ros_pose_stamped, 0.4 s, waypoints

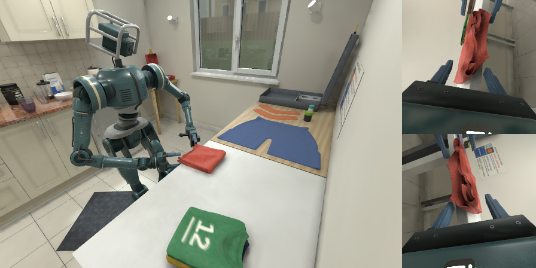R 420 -3 811, 70 72 -3, 5 -1 100, 72. L 419 160 811, 72 -69 -4, -5 0 -100, 72. Base. Camera 1034 -605 1460, -52 70 -49, 81 58 -3
right_pose: {position: {x: 0.4200, y: -0.0031, z: 0.8114}, orientation: {x: 0.285, y: 0.658, z: 0.652, w: 0.247}}
right_gripper: {position: 0.0724}
left_pose: {position: {x: 0.4185, y: 0.1605, z: 0.8109}, orientation: {x: -0.293, y: 0.659, z: -0.643, w: 0.260}}
left_gripper: {position: 0.0723}
base: {forward: 0.0000, left: 0.0000, turn_left: 0.000}

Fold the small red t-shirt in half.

right_pose: {position: {x: 0.4302, y: 0.0082, z: 0.8119}, orientation: {x: 0.282, y: 0.659, z: 0.651, w: 0.250}}
left_pose: {position: {x: 0.4292, y: 0.1494, z: 0.8111}, orientation: {x: -0.293, y: 0.659, z: -0.643, w: 0.260}}
base: {forward: 0.0001, left: 0.0000, turn_left: 0.000}
